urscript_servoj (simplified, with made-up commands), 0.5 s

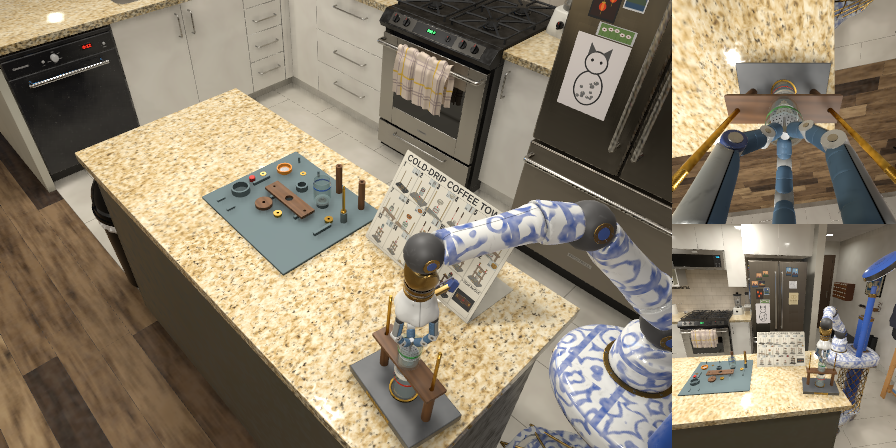R joints -32 40 37 62 -21 84 -76, 401 432 227, -2 1 -100, -76 65 2, 7, tips 0 -10 146, 11 6 146, -11 6 146. Torso joints 590. Base. Camera 12 982 1163, 55 -48 -68, -66 -75 0
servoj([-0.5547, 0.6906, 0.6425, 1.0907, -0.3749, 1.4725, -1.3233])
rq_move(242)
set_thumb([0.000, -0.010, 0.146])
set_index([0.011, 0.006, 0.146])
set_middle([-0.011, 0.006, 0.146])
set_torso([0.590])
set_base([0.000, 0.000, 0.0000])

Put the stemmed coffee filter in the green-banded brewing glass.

servoj([-0.5549, 0.6984, 0.6400, 1.1021, -0.3758, 1.4629, -1.3208])
rq_move(255)
set_thumb([0.000, -0.004, 0.143])
set_index([0.003, 0.001, 0.141])
set_middle([-0.002, 0.002, 0.141])
set_base([0.000, 0.000, -0.0001])
